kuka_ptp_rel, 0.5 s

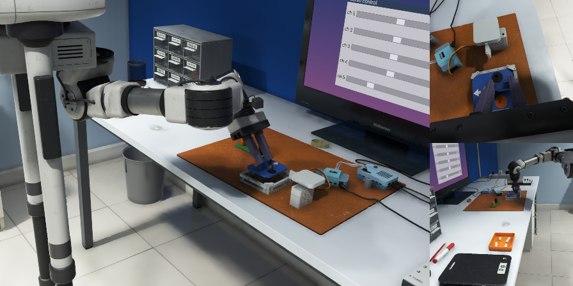R joints 68 100 -94 128 -114 107 130, 658 -166 830, 18 -61 -77, -96 -29 0, 27. Torso joints 520. Base. Camera -45 -1137 1384, 45 80 -40, 88 -47 5

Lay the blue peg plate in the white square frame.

PTP_REL {A1 -0.38, A2 1.55, A3 -2.01, A4 -0.32, A5 0.60, A6 -2.06, A7 1.47}
GRIP(0.3)
SET_torso({t1 -1.3})
